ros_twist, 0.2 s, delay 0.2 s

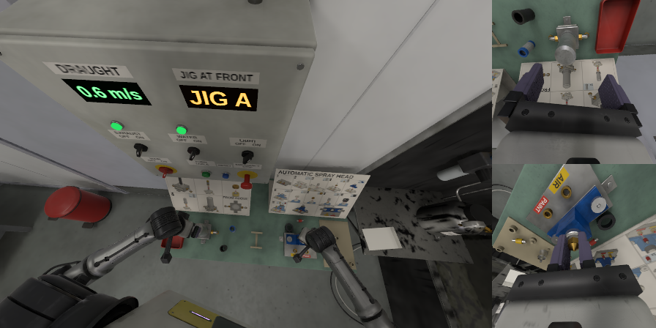R 319 -236 105, 0 0 -100, 31 95 0, 17. L 195 264 245, 0 0 -100, 0 100 0, 94. Base. Camera 218 20 938, 41 14 -90, 32 -95 0

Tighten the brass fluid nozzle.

right_twist: {linear: {x: 0.000, y: 0.000, z: 0.000}, angular: {x: -0.01, y: 0.04, z: -0.15}}
right_gripper: {position: 0.008}
left_twist: {linear: {x: 0.000, y: 0.000, z: 0.000}, angular: {x: 0.00, y: 0.00, z: 0.00}}
left_gripper: {position: 0.094}
cmd_vel: {linear: {x: 0.000, y: 0.000}, angular: {z: 0.00}}
